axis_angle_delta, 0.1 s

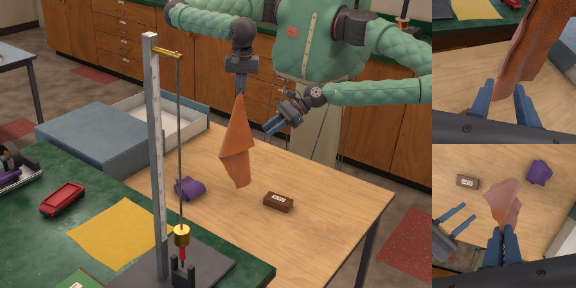R 788 147 417, 0 0 -100, 57 -82 0, 4. L 735 238 273, 70 -46 -55, -54 -84 1, 31. Base. Camera 1967 1014 1065, -66 -55 -51, -64 76 2

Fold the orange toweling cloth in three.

right position: 0.0 0.0 0.0; rotation: -0.13 -0.06 -0.99 0.2; gripper: 0.0
left position: 0.0 0.0 0.0
base: 0.0 0.0 0.0
